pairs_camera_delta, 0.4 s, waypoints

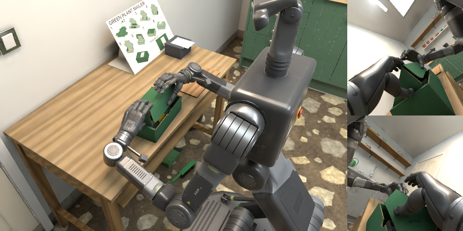R -34 -76 1191, -53 81 -24, -25 -43 -87, 84, tips 18 -3 125, 21 96 125, 4 95 125, -12 97 122, -28 96 107. L -109 1 1165, 29 -24 93, -29 90 32, 73, tips 15 -8 124, 21 -96 125, 4 -96 125, -13 -96 122, -28 -97 106. Base. Camera 1767, 0 -73 -69

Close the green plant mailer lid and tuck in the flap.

R: position x=+0 y=+4 z=+4 rotation rx=+0.2 ry=-0.5 rz=-0.3 grip=+1 thumb thumb_x=-8 thumb_y=+0 thumb_z=-1 index index_x=+0 index_y=+0 index_z=+0 middle middle_x=+0 middle_y=+0 middle_z=+0 ring ring_x=+0 ring_y=-1 ring_z=+0 little little_x=+0 little_y=+1 little_z=+0 | L: position x=+4 y=+3 z=+8 rotation rx=-4.3 ry=-3.9 rz=+3.0 grip=+21 thumb thumb_x=+0 thumb_y=+21 thumb_z=-4 index index_x=+0 index_y=+1 index_z=+0 middle middle_x=+0 middle_y=+0 middle_z=+0 ring ring_x=+0 ring_y=+0 ring_z=+0 little little_x=+1 little_y=+1 little_z=+0 | base forward=+0 left=+0 turn_left=+0.0
